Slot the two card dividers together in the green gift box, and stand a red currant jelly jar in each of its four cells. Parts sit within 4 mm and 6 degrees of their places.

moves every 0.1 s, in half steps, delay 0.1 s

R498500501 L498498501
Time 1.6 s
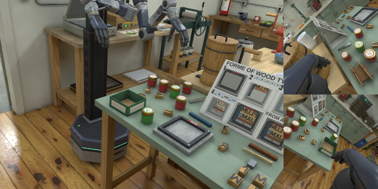C527 R458594574500600500564500423096t515488623i521606624m504606625r487607622l472604602e490562643 L566594612500600500436500577096t515512623i521394624m504394625r487393622l472396602e522600676

R498504501 L498504501
R498516501e500516500 L498514501e500516500
R498530501e502532499 L497530502e502532499
R498542501e500544500 L498542501e500542500
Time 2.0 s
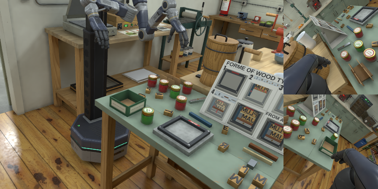C527 R458597574500600500564500423096t515488623i521606624m504606625r487607622l472604602e489563644 L566597612500600500436500577096t515512623i521394624m504394625r487393622l472396602e522601677

R498552501e498548504 L498552501e496546505
R498550501e498546504 L498550501e496546505
R497542502e500542500 L497540502e500542500
R497538502e500540500 L498536501e502540499
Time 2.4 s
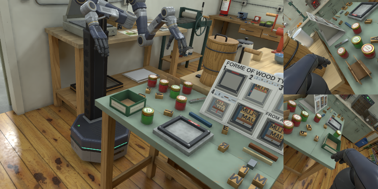C527 R458608574500600500564500423096t515488623i521606624m504606625r487607622l472604602e489573644 L566608612500600500436500577096t515512623i521394624m504394625r487393622l472396602e522611677

R498538501e500540500 L498538501e502540499
R498538501e500540500 L498538501e502540499
R498538501e500540500 L498538501e501540497
R498532501e502536496 L498532501e503538493
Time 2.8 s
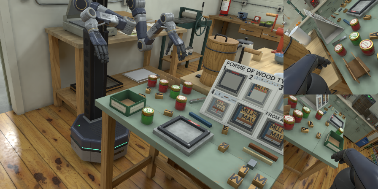C527 R458616574500600500564500423096t515488623i521606624m504606625r487607622l472604602e489582644 L566617612500600500436500577096t515512623i521394624m504394625r487393622l472396602e522620677

R498518501e503526493 L498518501e506526491
hold
hold
L497498502
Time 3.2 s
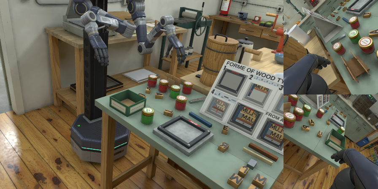C527 R458620574500600500564500423096t515488623i521606624m504606625r487607622l472604602e490588643 L566620612500600500436500577096t515512623i521394624m504394625r487393622l472396602e523626676

hold
hold
B500498500
B502494502
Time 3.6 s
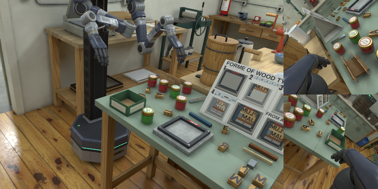C527 R458620574500600500564500423096t515488623i521606624m504606625r487607622l472604602e489588643 L566620612500600500436500577096t515512623i521394624m504394625r487393622l472396602e522626676

B504487504
B506480506
B507473508
B509466510
